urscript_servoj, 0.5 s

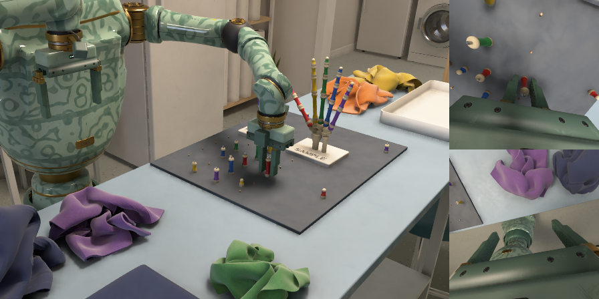R joints 126 44 -89 126 -104 115 -135, 381 -156 1040, 0 0 -100, 0 -100 0, 110. L joints 101 31 -103 70 -114 91 -77, 617 228 831, 1 0 -100, 100 1 1, 25. Torso joints 240. Base. Camera 1238 -661 1391, -59 68 -43, 75 66 2
servoj([2.1963, 0.7683, -1.5520, 2.2017, -1.8172, 2.0102, -2.3578]) # right
rq_move(0) # right
servoj([1.7572, 0.5483, -1.7962, 1.2257, -1.9870, 1.5869, -1.3517]) # left
rq_move(198) # left
set_torso([0.240])
set_base([0.000, 0.000, 0.0000])

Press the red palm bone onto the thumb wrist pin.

servoj([1.7444, 0.5516, -1.7923, 1.2229, -1.9867, 1.5704, -1.3499]) # left
rq_move(255) # left
set_base([0.000, 0.000, -0.0001])
